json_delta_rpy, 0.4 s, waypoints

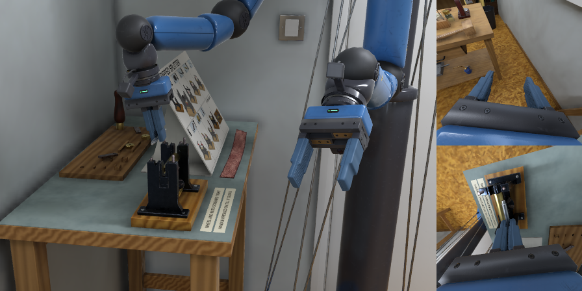R 547 79 172, -19 2 -98, 85 -49 -18, 6. L 432 533 231, 61 55 -57, 55 -81 -18, 66. Base. Camera 831 1118 514, -36 -88 -32, -93 38 1

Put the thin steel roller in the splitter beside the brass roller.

{"right": {"position": {"x": -3.0, "y": 16.8, "z": -15.4}, "rotation": {"roll": 0.3, "pitch": 0.0, "yaw": 0.0}, "grip": 0.00}, "left": {"position": {"x": 0.0, "y": -0.4, "z": 0.2}}, "base": {"forward": 0.0, "left": 0.2, "turn_left": 0.0}}
